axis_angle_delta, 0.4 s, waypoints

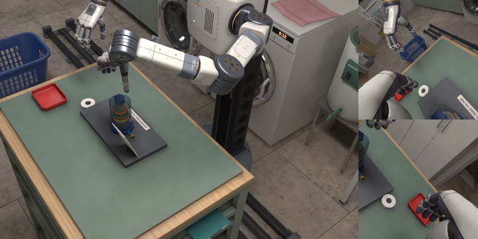R 545 -125 1118, 0 0 -100, 94 33 0, 67, tips 15 6 124, 21 88 125, 4 88 125, -12 89 122, -28 91 109. L 603 155 1156, 0 0 -100, 11 99 0, 96, tips 15 11 123, 21 -105 125, 4 -105 125, -13 -106 122, -28 -104 103. Base. Camera 1100 1122 2024, -44 -57 -70, -81 59 3

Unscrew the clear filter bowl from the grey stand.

right position: 0.1 0.0 0.0; gripper: 6.8; thumb: 0.0 -0.1 0.0; index: 0.0 0.1 0.0; middle: 0.0 0.0 0.0; ring: 0.0 0.0 0.0; little: 0.0 0.0 0.0
left position: 0.2 0.1 -6.7; rotation: 0.00 0.00 -1.00 22.5; gripper: 8.5; thumb: 0.0 -1.0 0.2; index: 0.0 0.7 0.1; middle: 0.0 0.4 0.0; ring: 0.0 0.8 0.0; little: 0.0 0.6 0.3
base: 0.0 0.0 0.0
